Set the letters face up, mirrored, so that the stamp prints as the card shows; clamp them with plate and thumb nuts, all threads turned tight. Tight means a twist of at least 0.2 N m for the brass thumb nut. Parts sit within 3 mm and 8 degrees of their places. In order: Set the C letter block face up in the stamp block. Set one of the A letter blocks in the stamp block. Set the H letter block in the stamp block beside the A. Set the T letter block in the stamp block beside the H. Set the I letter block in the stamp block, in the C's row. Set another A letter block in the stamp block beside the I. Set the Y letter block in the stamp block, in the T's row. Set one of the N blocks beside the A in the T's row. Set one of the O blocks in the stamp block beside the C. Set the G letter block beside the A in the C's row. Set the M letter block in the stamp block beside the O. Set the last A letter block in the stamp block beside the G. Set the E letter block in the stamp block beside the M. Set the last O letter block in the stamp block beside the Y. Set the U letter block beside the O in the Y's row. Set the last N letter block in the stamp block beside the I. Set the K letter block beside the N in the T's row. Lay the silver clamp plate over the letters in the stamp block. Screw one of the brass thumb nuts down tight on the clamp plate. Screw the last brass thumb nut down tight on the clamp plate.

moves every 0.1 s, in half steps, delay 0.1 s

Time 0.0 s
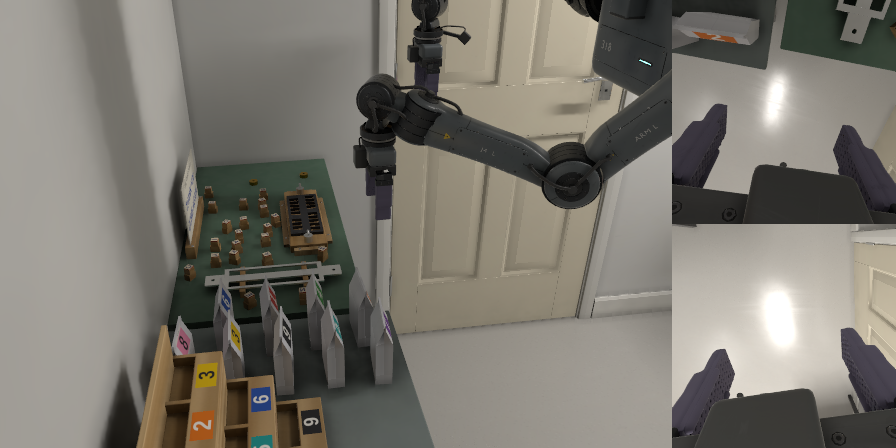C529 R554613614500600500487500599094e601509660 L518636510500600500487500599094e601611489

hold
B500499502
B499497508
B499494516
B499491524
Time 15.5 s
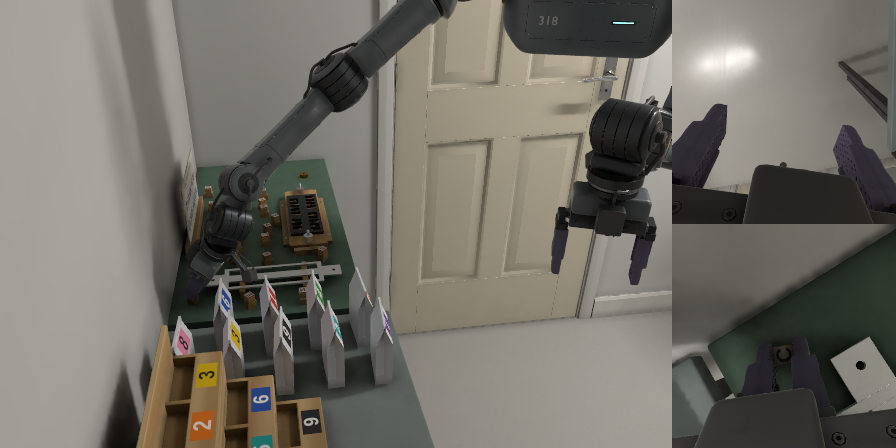C529 R419686511450585513525500597017e500585550 L591623429500600500405500530094e645598495

R507466515500492500500e470480562
R519476538500482500500e467474594
R529482563500470500500
R536486580500460500500
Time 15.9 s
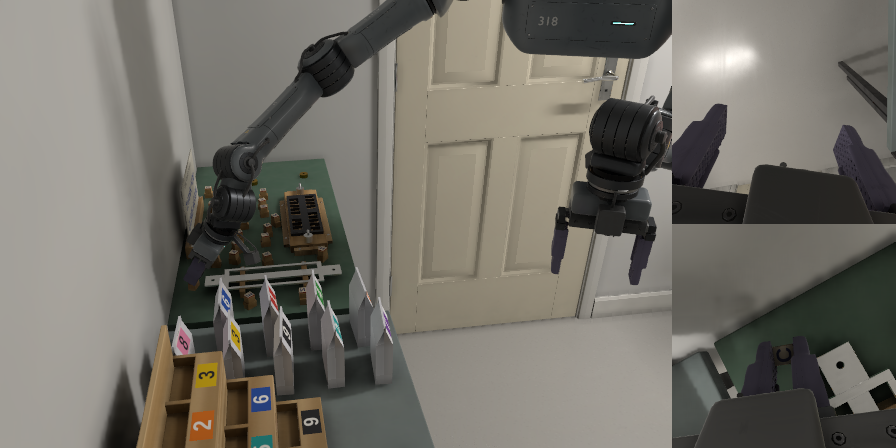C529 R421678515448585509518500598017e493580566 L591623429500600500405500530094e645599495

R543486585498454499500
R546488587500454497500
R548490588501454498500
R548492588500452500500
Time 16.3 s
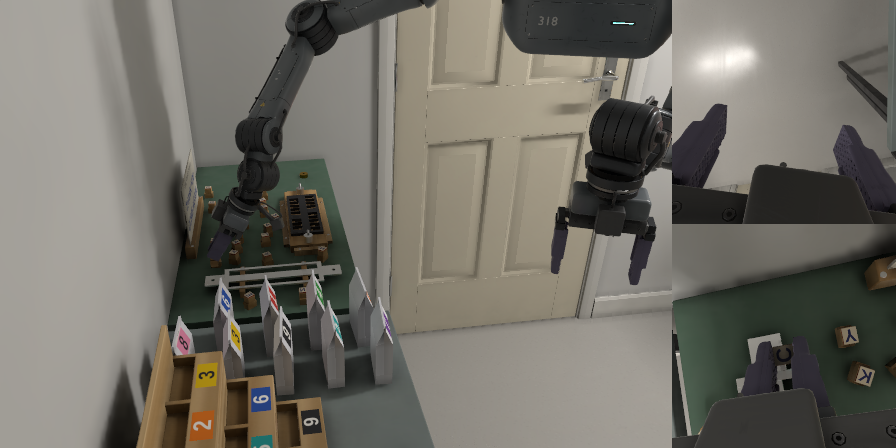C529 R430675534448585493486500599017e486563591 L591623429500600500405500530094e645599495

R548494588498452499500
R547494590498454499500
R547492590500454500500
R549492589500454500500
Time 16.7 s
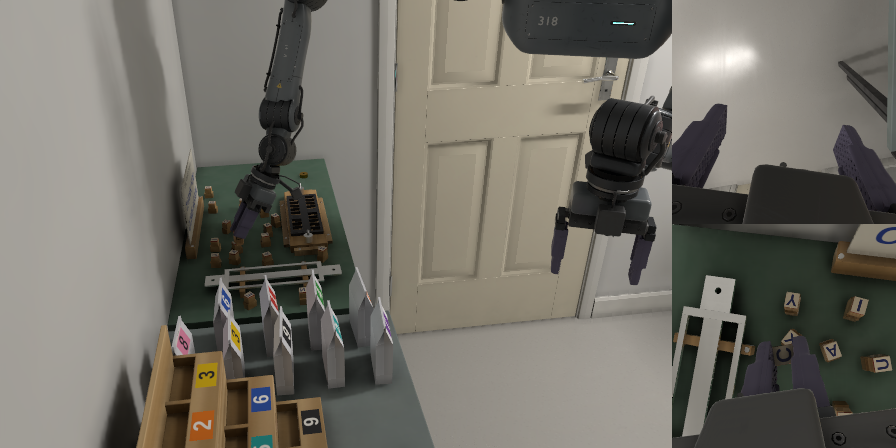C529 R441673553454585475452500588017e483542597 L591623429500600500405500530094e645599495

R548492588498454499500
R547494590497454500500
R547494590499454502500
R551496590500454500500
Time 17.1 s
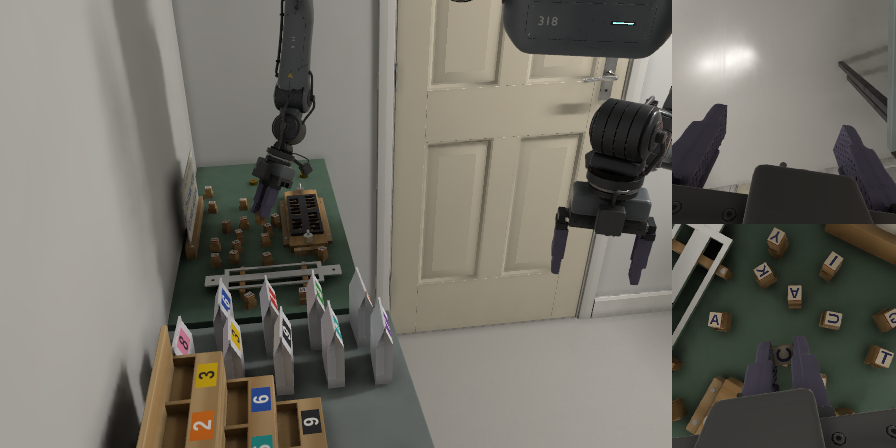C529 R451671573466585461425500566017e482537597 L591623429500600500405500530094e645599495

R549496589500454500500
R551498590498454499500
R551498590498456499500
R551498593499456502500
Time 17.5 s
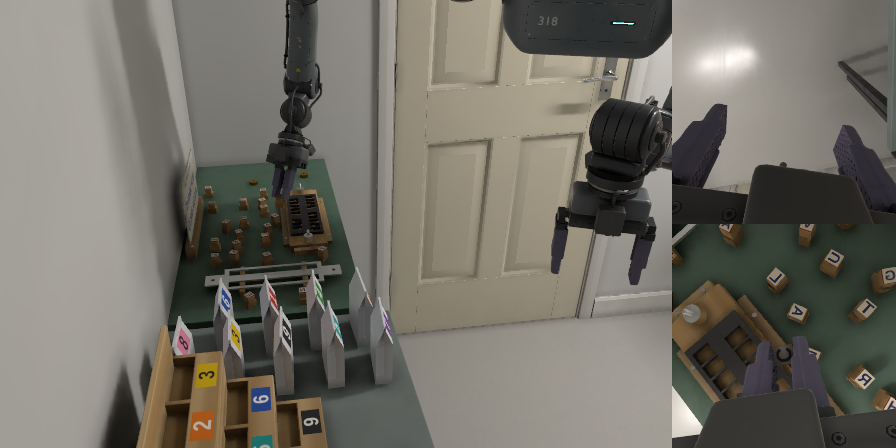C529 R463670593482586451406500535017e484541602 L591623429500600500405500530094e645599495

R550500592499456502500
R546504587500458500500
R541506576500462500500
R531508556500472500500
